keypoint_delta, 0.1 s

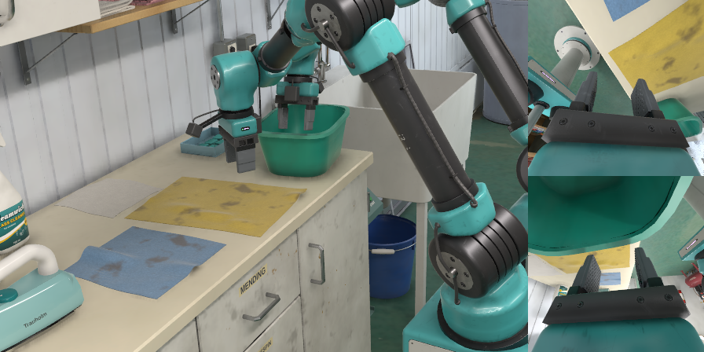R 37 580 1821, -12 96 -27, 92 1 -38, 55. L -89 556 1524, 0 100 4, -38 -4 92, 55. Camera 1635, -3 36 93, 100 7 0

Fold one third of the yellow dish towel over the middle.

R492520449506506527506509527 L509546506484499497519501517
